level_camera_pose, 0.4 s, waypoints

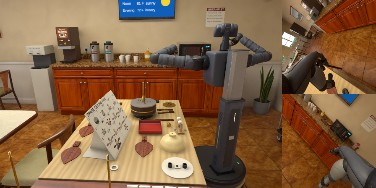R 909 262 2118, -4 99 17, -23 -17 96, 96, tips 15 -12 123, 21 106 124, 4 106 125, -13 107 122, -28 104 102. L 204 373 1911, -12 98 -15, 76 0 -65, 16, tips 17 -25 107, 17 -69 107, 6 -43 74, -10 -41 66, -21 -40 60. Base. Camera 1437, 0 32 95, 100 1 0
R727566779496599517477483596096t500500500i500500500m500500500r500500500l500500500 L551593728488598485576500435016t500500500i500500500m500500500r500500500l500500500 B500500500

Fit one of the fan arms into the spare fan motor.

R727566780 L522609719488597479586500449016i499500500
